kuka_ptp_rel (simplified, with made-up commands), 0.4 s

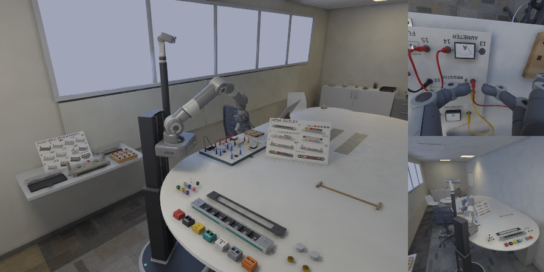R joints -33 49 36 81 -50 65 -3, 432 555 97, 5 8 -100, 48 87 9, 21, tips 0 -23 157, 30 123 158, 0 21 160, -30 126 156. Torso joints 972. Base. Camera 686 -1408 798, -27 90 -35, 96 28 -2

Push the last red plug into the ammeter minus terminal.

PTP_REL {A1 -0.14, A2 -2.68, A3 -0.14, A4 -3.80, A5 0.83, A6 4.99, A7 -1.97}
GRIP(20.4)
